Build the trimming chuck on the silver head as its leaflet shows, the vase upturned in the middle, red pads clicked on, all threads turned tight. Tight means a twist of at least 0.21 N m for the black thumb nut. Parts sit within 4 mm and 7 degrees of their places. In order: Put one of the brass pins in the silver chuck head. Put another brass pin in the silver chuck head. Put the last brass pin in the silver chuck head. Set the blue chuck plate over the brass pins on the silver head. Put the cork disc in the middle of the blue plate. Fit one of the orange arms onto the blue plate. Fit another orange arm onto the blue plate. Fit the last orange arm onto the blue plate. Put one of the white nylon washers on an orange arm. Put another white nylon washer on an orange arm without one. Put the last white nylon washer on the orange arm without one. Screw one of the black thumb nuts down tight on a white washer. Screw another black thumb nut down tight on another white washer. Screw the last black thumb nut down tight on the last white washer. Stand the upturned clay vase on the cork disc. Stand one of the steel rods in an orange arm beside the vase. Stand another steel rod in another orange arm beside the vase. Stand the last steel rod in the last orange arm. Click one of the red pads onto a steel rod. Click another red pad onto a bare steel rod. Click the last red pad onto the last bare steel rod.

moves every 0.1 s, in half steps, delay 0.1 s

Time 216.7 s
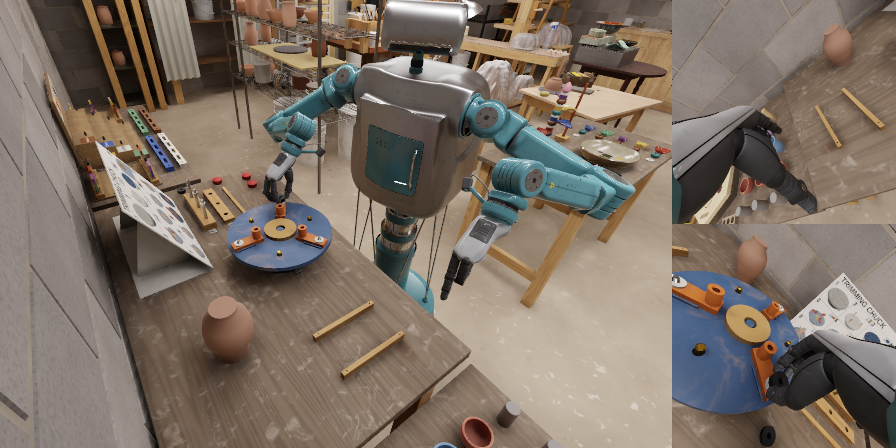C538 R458647472500600499421499439022t516527624i524562626m506565626e449625549 L561625368500600500565500576072t515512623i516394624m506456574e644597408

R506500501502546499500t501512497e482470448
R506500501502546499500e448408450
R502500503503548500500e440372443
R501500504504552499500e458376437
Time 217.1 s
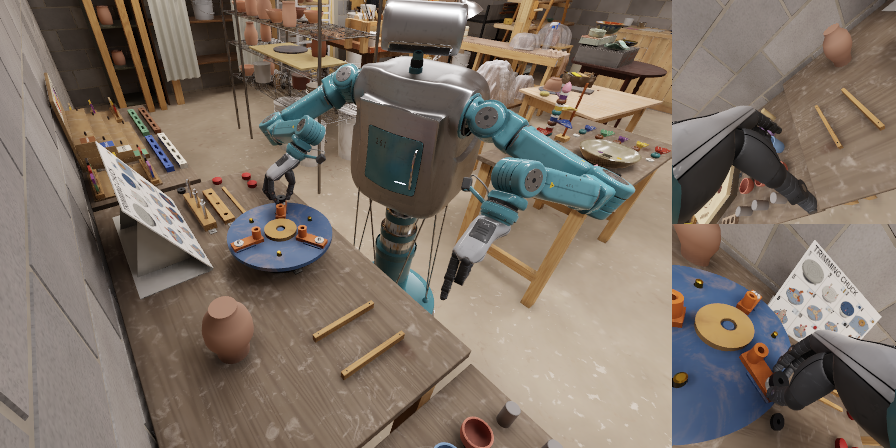C538 R458647471500600498405500468021t516527624i524562626m506565626e442611538 L561625368500600500565500576072t515512623i516394624m506456574e644597408

R501500504504552499500e478396436
R501500504503554498500e493416439
R501500504502556499500e501432443
R501500504503550500500e506452452
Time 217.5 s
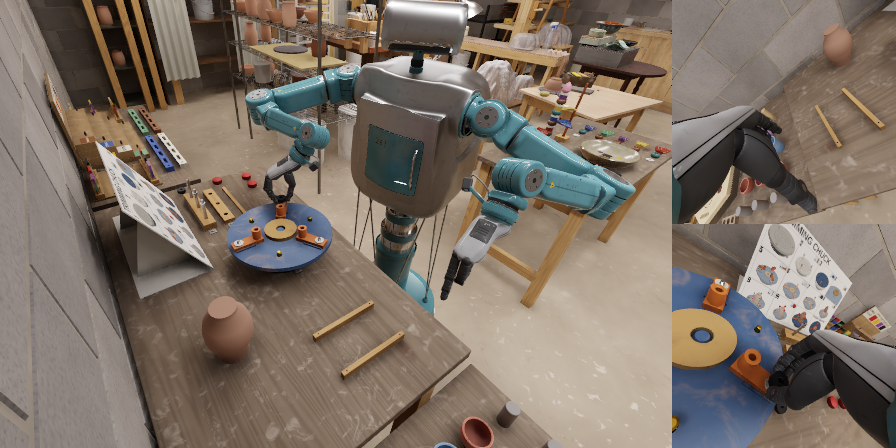C538 R458647471500600499400500506022t517527624i524563626m506565626e439593526 L561625368500600500565500576072t515512623i516394624m506456574e644597408

R501500504503530500500
hold
hold
Rt499513497m500493498
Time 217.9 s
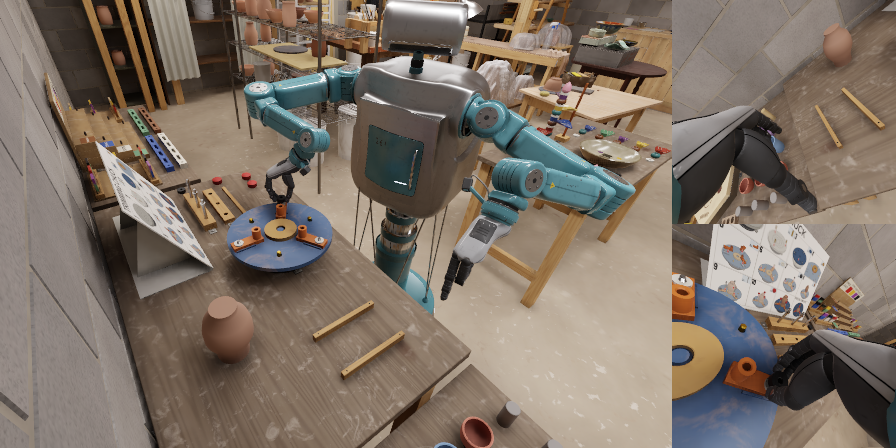C538 R458647472500600499403500525022t517526624i524562626m506564625e440590523 L561625368500600500565500576072t515512623i516394624m506456574e644597408

R500500500500500500500
hold
hold
R501500502
R500500500500500500500
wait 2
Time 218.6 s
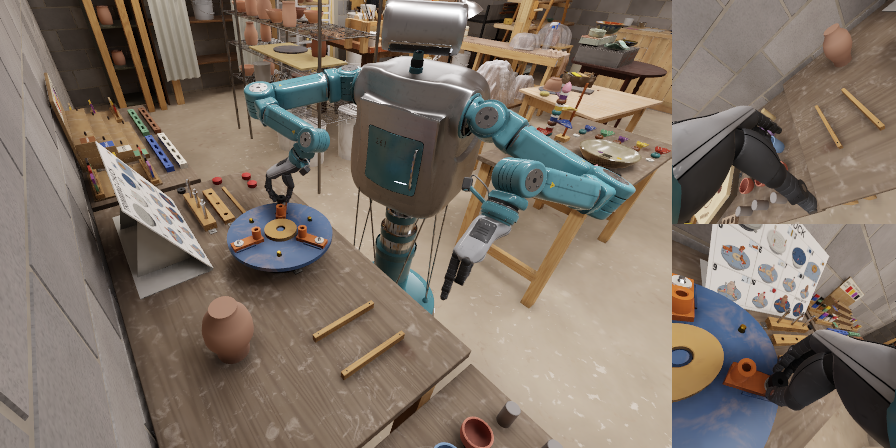C538 R458647472500600498403500525022t517526625i524562626m506564626e440590523 L561625368500600500565500576072t515512623i516394624m506456574e644597408

Rt498513497
Rt498511497i499492497m500495498
R501500502502498499500t499505499i500497499m500498499
R502500503504494499500t501500500i500501500m500501500e499488498
R504496502503484500500t501499500i499501500m500501500
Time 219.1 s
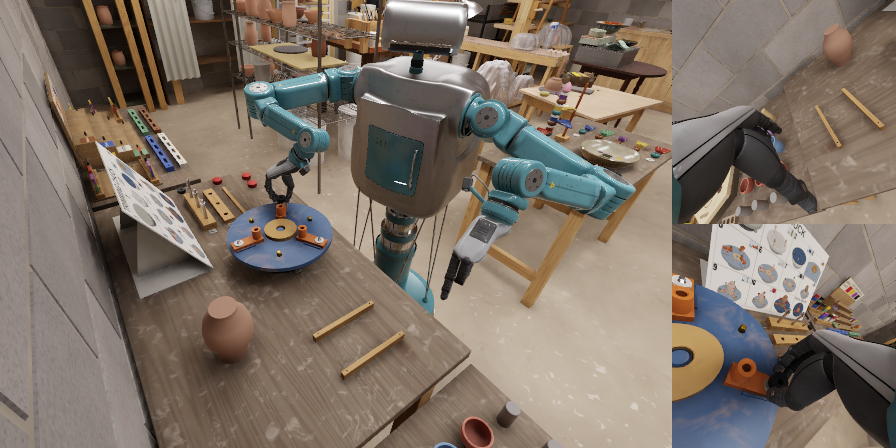C538 R458647472500600499403500524023t516525625i525562626m506564626e440589523 L561625368500600500565500576072t515512623i516394624m506456574e644597408

R503492500503470500500t500498500i499501500m500502500
R500492500500448500500t499497500i499501500m500502500
R497494500499426498500t500496500i500503500m500504500e481474563
R498498501499408498500t499496500i500509499m500506500
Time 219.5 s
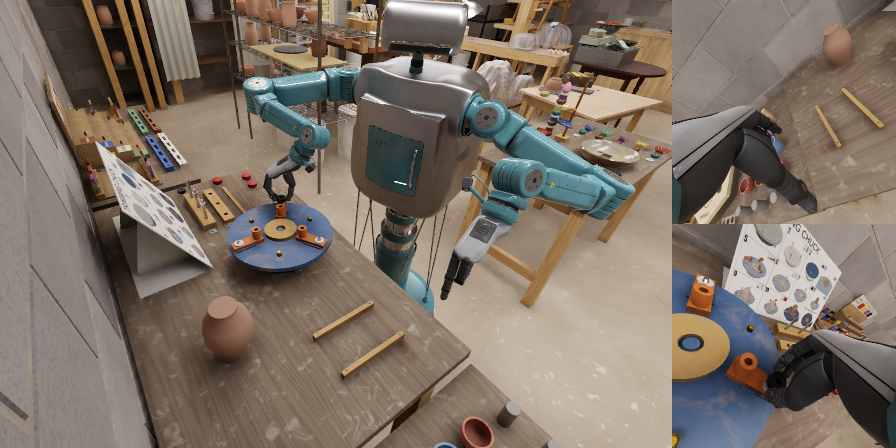C538 R458646472500600500400500495028t517523625i524565626m506567626e437585530 L561625368500600500565500576072t515512623i516394624m506456574e644597408

R500500500500400500500t499499500i500508499e484476596
R500500500500398500500i500504499m500502499
R500500500499396498500t499501500
R498500501499396498500t499501500i500499500e505488600
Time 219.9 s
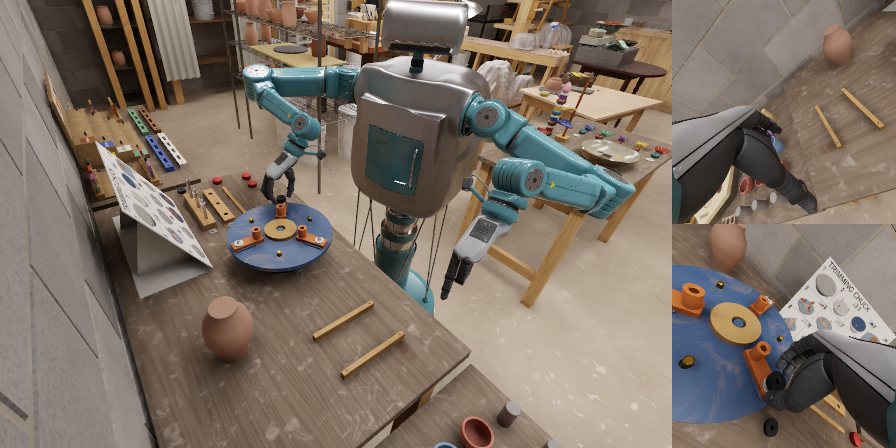C538 R458646472500600501428501430036t516521625i524573625m506572625e435582551 L562625368500600500565500576072t515512623i516394624m506456574e644597408

R498500501497400500500
R500500500499408498500
R500498500499418498500
R497498500499424498500
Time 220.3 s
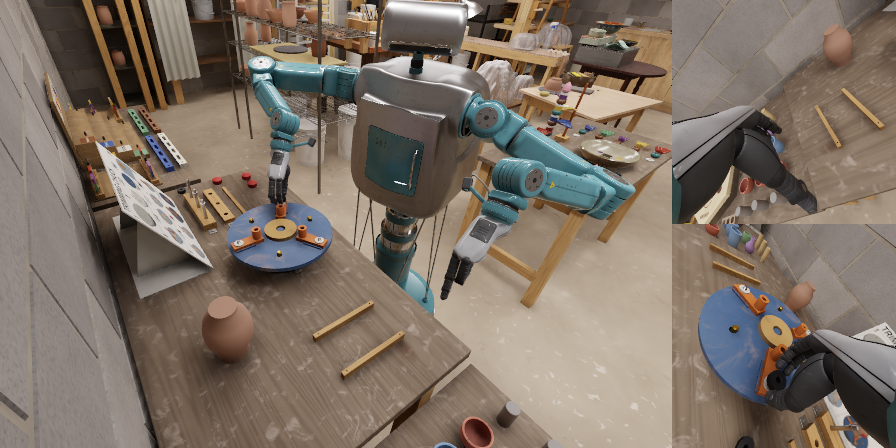C538 R458646472500600501491501400035t515522625i524572625m506572625e437579563 L561625368500600500565500576072t515512623i516394624m506456574e644597408

R496500498499428498500e499482493
R496500498499428498500
R499500498500426500500e496520478
R502502499500416500500
